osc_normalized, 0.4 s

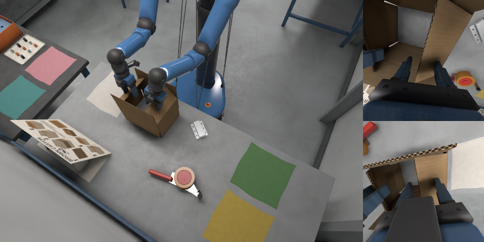R 639 -52 248, 14 17 -97, 2 -98 -17, 58. L 636 93 249, 15 -17 -98, -2 99 -17, 57. Base. Camera 1016 551 1239, -34 -27 -90, -53 85 -5

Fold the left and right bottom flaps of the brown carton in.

[0.000, 0.080, -0.116, 0.096, 0.043, 0.010, -0.20, 0.002, -0.088, -0.116, -0.107, 0.046, -0.011, -0.19, 0.000, 0.000, 0.000]
